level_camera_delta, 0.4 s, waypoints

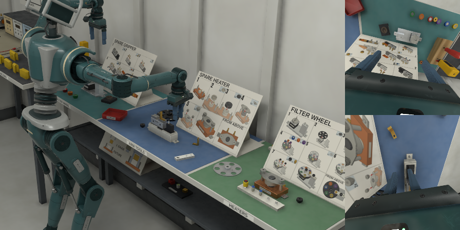R 38 1073 2325, 0 100 0, -63 0 -78, 28. L -401 875 2897, 0 100 0, -64 0 77, 110. Base. Camera 1193, 0 42 91, 100 -1 0

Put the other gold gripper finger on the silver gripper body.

R595558437500474499500 L500500500 B500500500
